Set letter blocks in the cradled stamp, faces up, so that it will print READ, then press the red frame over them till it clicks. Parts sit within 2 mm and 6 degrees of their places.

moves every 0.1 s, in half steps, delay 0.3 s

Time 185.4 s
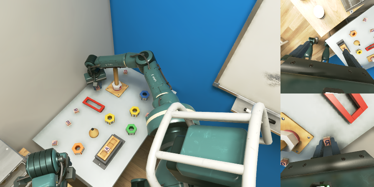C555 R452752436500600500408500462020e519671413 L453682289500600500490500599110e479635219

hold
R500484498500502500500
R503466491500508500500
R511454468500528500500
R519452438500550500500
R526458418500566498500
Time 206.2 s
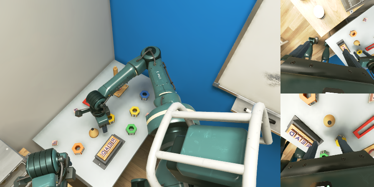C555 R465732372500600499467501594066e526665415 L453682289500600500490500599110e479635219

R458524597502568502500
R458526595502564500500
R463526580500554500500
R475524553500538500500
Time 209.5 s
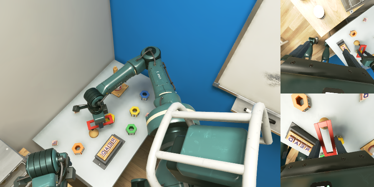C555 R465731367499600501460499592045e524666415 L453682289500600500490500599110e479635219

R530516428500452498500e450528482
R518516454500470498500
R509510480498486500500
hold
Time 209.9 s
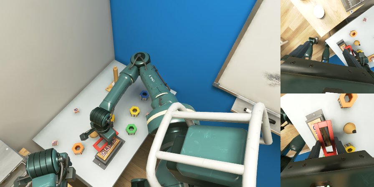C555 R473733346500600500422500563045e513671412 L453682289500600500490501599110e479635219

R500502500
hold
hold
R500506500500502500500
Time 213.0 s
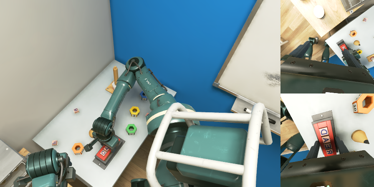C555 R475741342500600500417500556053e508676409 L453682289500600500490500599110e479635219

R500424500
R500414500
R500418500
R500436500
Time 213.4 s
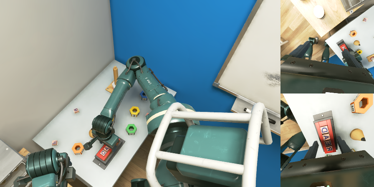C555 R475732342500600500417500556062e508673410 L453682289500600500490500599110e479635219

R500458500
R500482500
R500496500
hold
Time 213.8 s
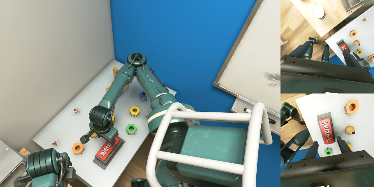C555 R475717342500600500417500556062e507670410 L453682289500600500490500599110e479635219

hold
hold
hold
hold
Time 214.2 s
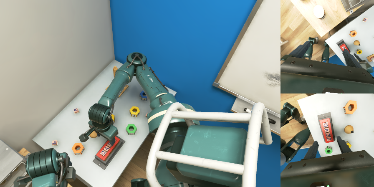C555 R475716342500600500417501556062e507670410 L453682289500600500490500599110e479635219

hold
hold
hold
hold
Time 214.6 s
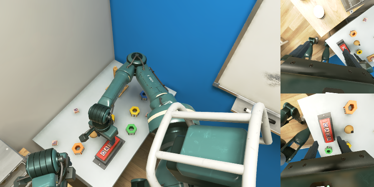C555 R475716342500600500417501556062e507670410 L453682289500600500490500599110e479635219

hold
hold
hold
hold
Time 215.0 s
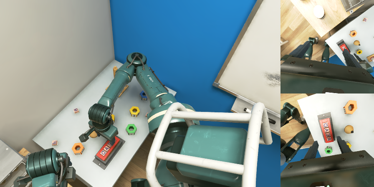C555 R475716342500600500417501556062e507670410 L453682289500600500490500599110e479635219

done
